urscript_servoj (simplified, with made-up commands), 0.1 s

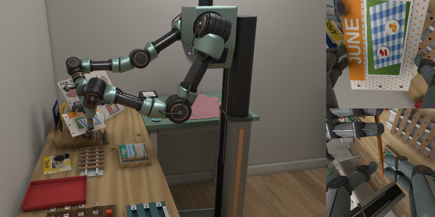R joints 52 -12 39 40 -105 75, 568 37 228, -36 66 -66, 36 -55 -75, 9, tips 0 -14 146, 12 13 146, -12 12 146. L joints 19 2 92 38 -86 -50, 597 114 193, 35 -58 -73, -42 60 -68, 105, tips 0 63 146, 12 -60 146, -12 -59 146. Torso joints 824. Base. Camera 375 1346 668, -9 -94 -33, -99 10 -1
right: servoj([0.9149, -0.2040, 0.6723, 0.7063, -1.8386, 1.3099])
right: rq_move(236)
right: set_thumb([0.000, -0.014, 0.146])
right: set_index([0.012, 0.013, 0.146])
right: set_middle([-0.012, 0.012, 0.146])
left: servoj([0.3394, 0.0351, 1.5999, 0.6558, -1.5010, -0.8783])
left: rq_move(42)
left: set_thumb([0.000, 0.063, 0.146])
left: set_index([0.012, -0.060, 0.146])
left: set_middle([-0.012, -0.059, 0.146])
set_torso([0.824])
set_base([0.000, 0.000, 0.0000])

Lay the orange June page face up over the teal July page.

right: servoj([0.9323, -0.1899, 0.6672, 0.7178, -1.8536, 1.3111])
right: rq_move(235)
right: set_middle([-0.012, 0.013, 0.147])
left: servoj([0.2924, 0.0572, 1.6656, 0.6770, -1.5134, -0.8639])
left: rq_move(72)
left: set_thumb([0.000, 0.053, 0.147])
left: set_index([0.012, -0.052, 0.147])
left: set_middle([-0.012, -0.052, 0.147])
